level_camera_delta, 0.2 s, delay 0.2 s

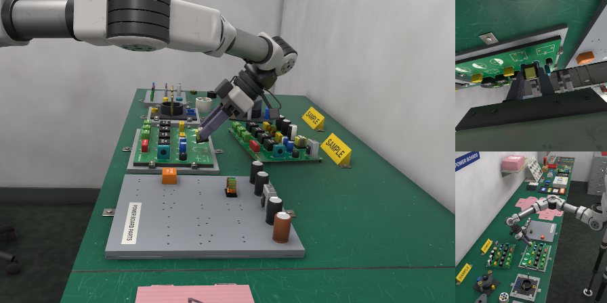R -31 284 917, -65 76 -8, 12 0 -99, 29. Base. Camera 342, 2 34 94, 100 -7 0

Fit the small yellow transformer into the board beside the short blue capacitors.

R501518521497500522471 B500500500
